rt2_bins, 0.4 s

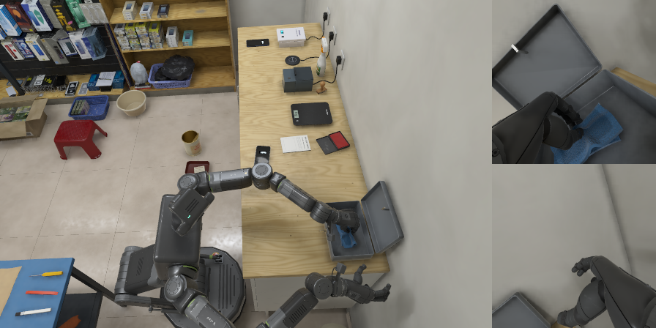R 755 -227 1111, 70 58 -42, 64 -77 1, 80, tips 15 0 124, 24 94 125, 6 95 125, -10 40 66, -21 39 60. L 766 31 929, 26 1 -97, -97 -3 -26, 0, tips 17 -33 125, 24 -49 125, 7 -47 125, -10 -43 56, -22 -42 51. Base. Camera 365 -552 2275, -3 58 -81, 100 -2 -5

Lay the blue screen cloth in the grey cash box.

0 128 128 128 128 128 128 44 128 128 128 128 128 128 128 128 128 128 128 128 128 128 128 128 129 128 128 128 128 207 127 145 133 130 109 131 129 107 131 129 129 133 128 130 135 128 128 128
